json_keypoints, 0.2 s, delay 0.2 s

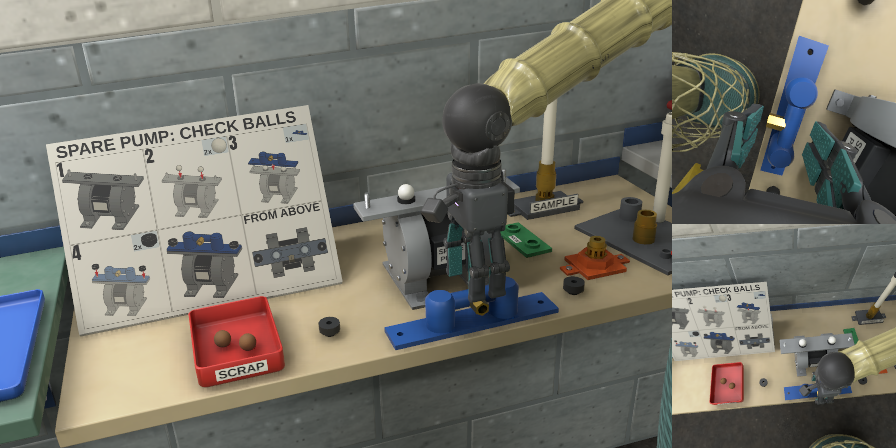R 464 185 886, 0 0 -100, 100 0 0, 64. Camera -312 551 1406, 87 -19 -45, -25 -96 -8
{"arm": {"points": [464.7, 185.3, 1006.5, 422.7, 185.3, 886.6, 506.2, 185.1, 886.4]}}

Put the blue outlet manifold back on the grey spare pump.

{"arm": {"points": [464.7, 185.1, 984.5, 422.7, 184.8, 864.6, 506.2, 185.3, 864.5]}}
